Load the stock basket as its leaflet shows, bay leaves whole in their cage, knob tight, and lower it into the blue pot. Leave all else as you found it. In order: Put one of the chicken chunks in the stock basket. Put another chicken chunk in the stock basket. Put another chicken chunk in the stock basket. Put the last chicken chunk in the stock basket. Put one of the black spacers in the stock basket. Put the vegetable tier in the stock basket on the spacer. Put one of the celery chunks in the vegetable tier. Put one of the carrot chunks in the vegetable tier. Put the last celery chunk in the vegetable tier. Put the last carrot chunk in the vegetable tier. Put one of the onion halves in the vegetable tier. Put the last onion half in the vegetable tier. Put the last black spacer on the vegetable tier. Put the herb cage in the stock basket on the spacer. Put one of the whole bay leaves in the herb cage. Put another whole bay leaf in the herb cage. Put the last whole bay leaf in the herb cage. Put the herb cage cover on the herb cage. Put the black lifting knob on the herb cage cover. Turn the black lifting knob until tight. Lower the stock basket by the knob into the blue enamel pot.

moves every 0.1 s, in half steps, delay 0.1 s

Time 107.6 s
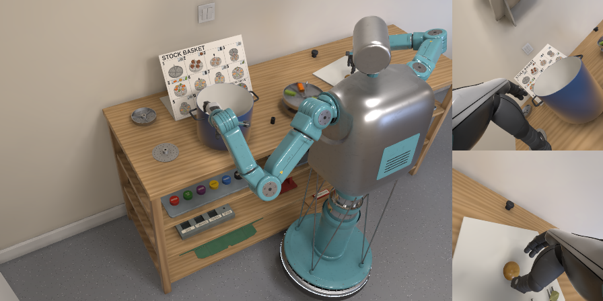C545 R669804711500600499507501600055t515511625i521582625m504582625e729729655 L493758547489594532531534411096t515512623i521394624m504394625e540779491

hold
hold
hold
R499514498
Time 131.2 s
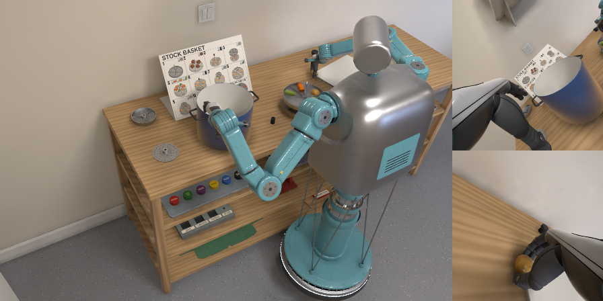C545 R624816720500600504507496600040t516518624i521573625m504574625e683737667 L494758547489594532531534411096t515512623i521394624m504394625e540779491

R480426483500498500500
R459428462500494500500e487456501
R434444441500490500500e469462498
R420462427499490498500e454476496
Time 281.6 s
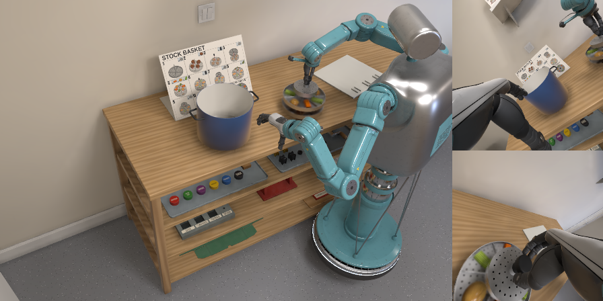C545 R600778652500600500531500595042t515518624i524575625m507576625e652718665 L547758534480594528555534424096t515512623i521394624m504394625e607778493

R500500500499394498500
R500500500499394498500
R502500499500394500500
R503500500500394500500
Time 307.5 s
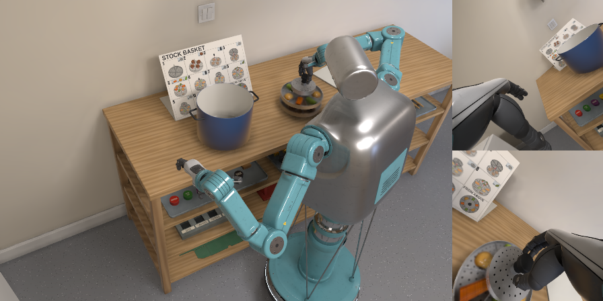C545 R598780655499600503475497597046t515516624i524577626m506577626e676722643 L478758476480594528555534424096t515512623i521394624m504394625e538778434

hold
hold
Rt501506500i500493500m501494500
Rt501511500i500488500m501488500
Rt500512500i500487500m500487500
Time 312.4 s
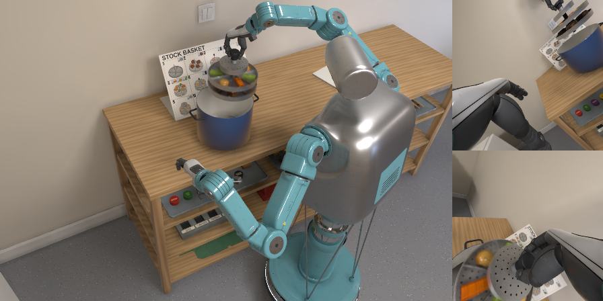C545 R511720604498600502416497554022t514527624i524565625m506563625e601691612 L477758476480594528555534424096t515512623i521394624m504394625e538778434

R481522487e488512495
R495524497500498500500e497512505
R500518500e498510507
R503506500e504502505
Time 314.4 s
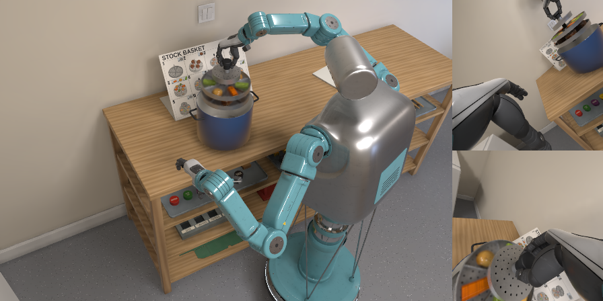C545 R506728601497600502413497550021t515527624i524565625m506563625e597695611 L477758476480594528555534424096t515512623i521394624m504394625e538778434

hold
hold
hold
hold
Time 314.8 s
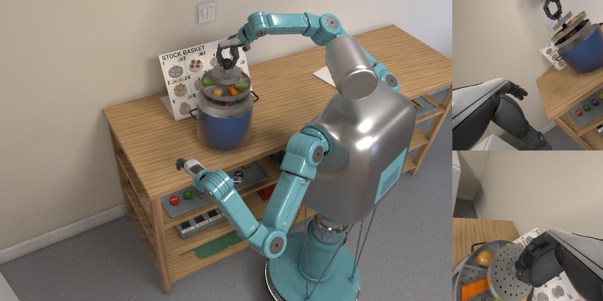C545 R506728601497600502413497550021t515527624i524565625m506563625e597695611 L477758476480594528555534424096t515512623i521394624m504394625e538778434

R501502502
R500514503
R500530503
R501540502
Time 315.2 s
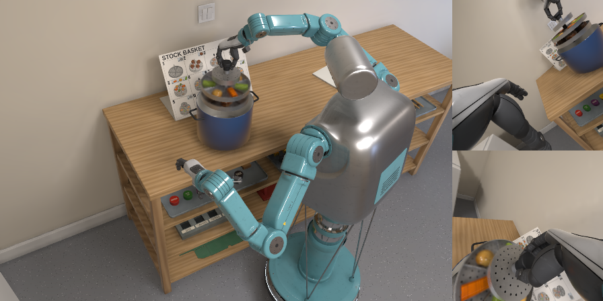C545 R506731601497600502413497550021t515527624i524565625m506563625e597696612 L477758476480594528555534424096t515512623i521394624m504394625e538778434

R503552500e500518516
R502562499e502522517
R502568499e498526515
R502570499e498530515
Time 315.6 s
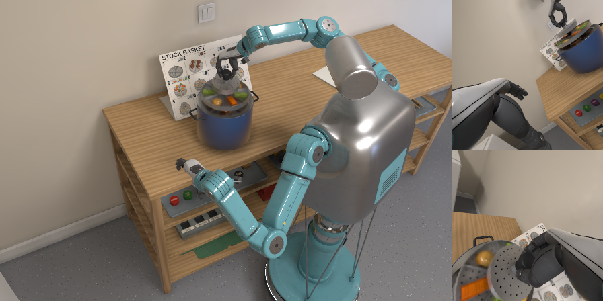C545 R506743601497600502413497550021t515527624i524565625m506563625e597701616 L477758476480594528555534424096t515512623i521394624m504394625e538778434

R502566499e498528513
R502560499e497524508
R502554499e494522505
R502550499e494522505
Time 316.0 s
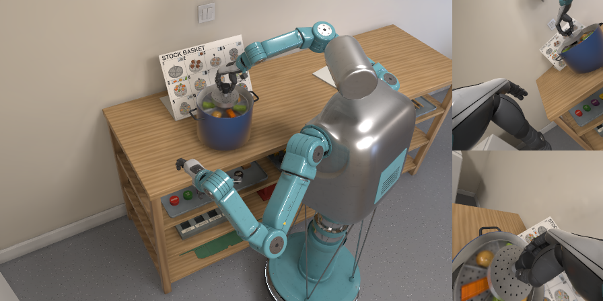C545 R506760601497600502413497550021t515527624i524565625m506563625e596708618 L477758476480594528555534424096t515512623i521394624m504394625e538778434

R502544499e494520502
R502540499t502524492i498485495m500490495e495522504
R500532500e498518504
R503528500e496514501
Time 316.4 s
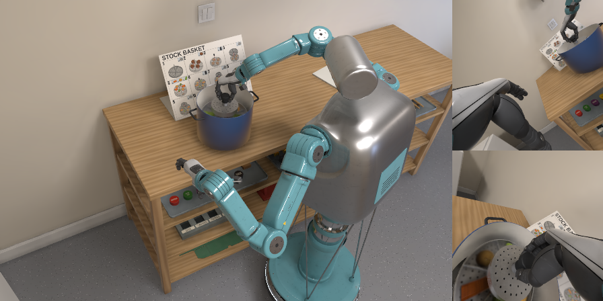C545 R506771601497600502413497550021t515527624i524565625m506563625e595713619 L477758476480594528555534424096t515512623i521394624m504394625e538778434

R502522499e497510500
R503516497e498510501
R502512499e498508501
R500508500e496504498
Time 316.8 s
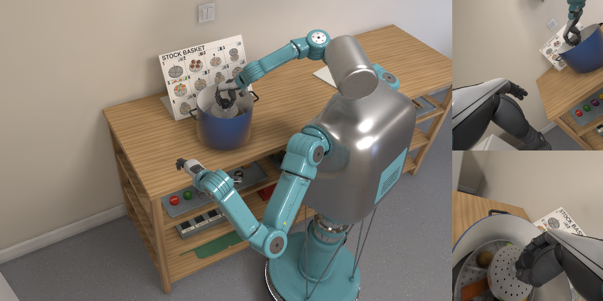C545 R506779601497600502413497550021t514527624i524564625m506563625e594717620 L478758476480594528555534424096t515512623i521394624m504394625e538778434

Re500502500
hold
hold
hold
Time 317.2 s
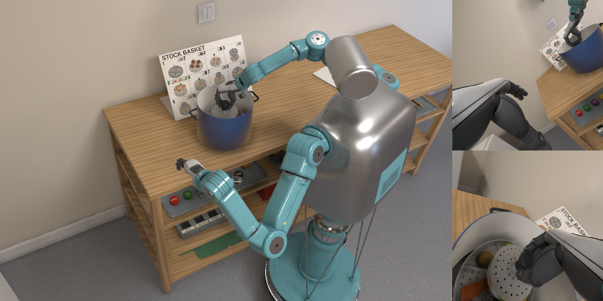C545 R506780601497600502413497550021t514527624i524564625m506563625e594718620 L477758476480594528555534424096t515512623i521394624m504394625e538778434

R502504499t502518495i498488497m500493497
Rt501506499i499496499m500497499
Rt500499500i500501500m500501500
Rt500498500i500501500m500501500
Rt500498500i500501500m500502500
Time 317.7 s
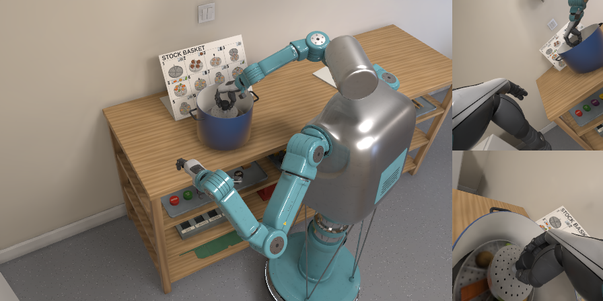C545 R506780601497600502413497550024t514526624i524566626m506564625e594718620 L478758476480594528555534424096t515512623i521394624m504394625e538778434

Rt500498500i500502500m500502500
R500500500t500495500i500506500m500507500
Rt501490500i500511499m500512500
Rt501493501i500509500
hold
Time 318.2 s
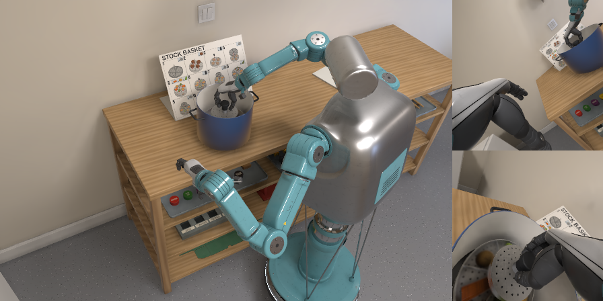C545 R506781601497600502413497550036t514520624i524573625m506572625e594718620 L478758476480594528555534424096t515512623i521394624m504394625e538778434

Rt500499500
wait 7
R498500501
hold
hold
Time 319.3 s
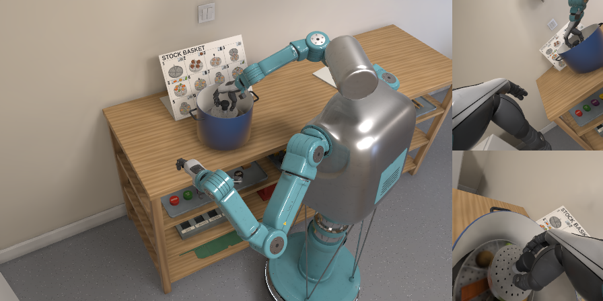C545 R506781601497600502413497550046t515516624i524578626m506577625e594718620 L478758476480594528555534424096t515512623i521394624m504394625e538778434

hold
R502474499e503478497
R502446499
R500420500
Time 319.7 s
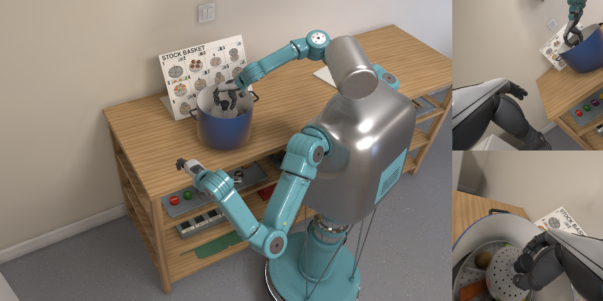C545 R506777601497600502413496550046t515516624i524578626m506577625e594717619 L478758476480594528555534424096t515512623i521394624m504394625e538778434

R503406500
R514398498500502500500
R532402491500504500500e527442500
R562426483500506500500e543442513
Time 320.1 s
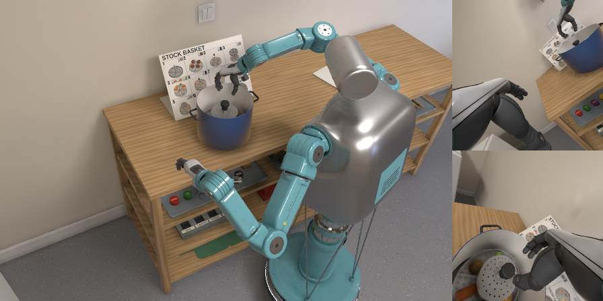C545 R508757601497600502414496551046t515516624i524578626m506577625e597708619 L478758476480594528555534424096t515512623i521394624m504394625e538778434

R589454477500508500500e558450526
R604480475499508498500e559464531
R605492474499508498500e558468526
R599500474500510497500
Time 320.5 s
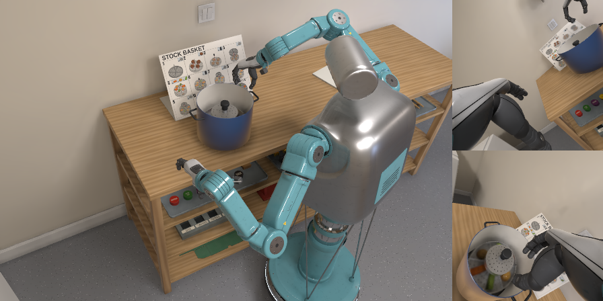C545 R527748596496600502417496555046t515516624i524578626m506577625e608697624 L478758476480594528555534424096t515512623i521394624m504394625e538778434

R591502476500510497500
R575504482
R556502488499504498500
R530502492
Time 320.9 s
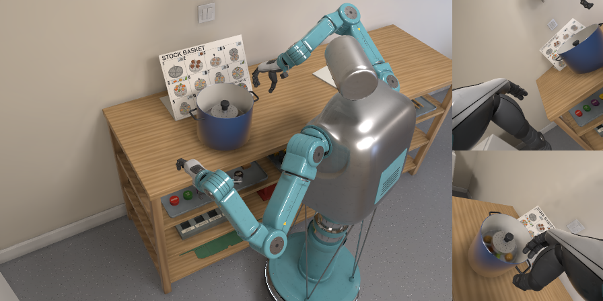C545 R545748592496600502420496559046t515516624i524578626m506577625e617692628 L478758476480594528555534424096t515512623i521394624m504394625e538778434

hold
hold
hold
hold
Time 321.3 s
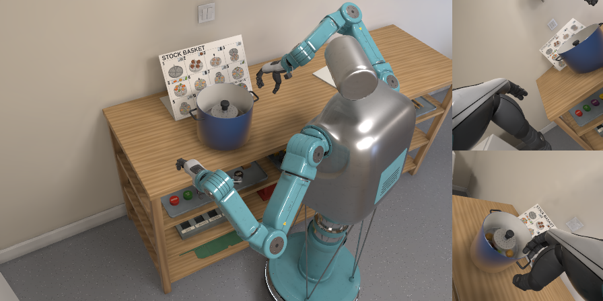C545 R547748591497600502420496560046t515516624i524578626m506577625e619692628 L478758476480594528555534424096t515512623i521394624m504394625e538778434

hold
hold
hold
hold
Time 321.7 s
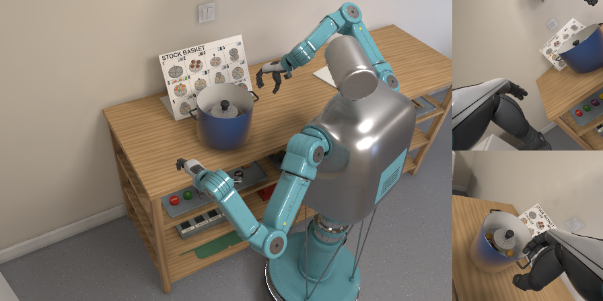C545 R547748591497600502420496560046t515516624i524578626m506577625e619692628 L478758476480594528555534424096t515512623i521394624m504394625e538778434

hold
hold
hold
hold
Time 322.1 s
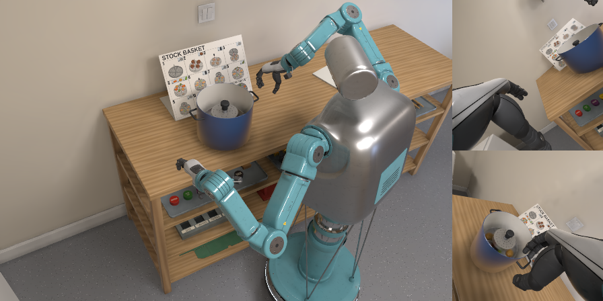C545 R547748591497600502420496560046t515516624i524578626m506577625e619692628 L478758476480594528555534424096t515512623i521394624m504394625e538778434

done
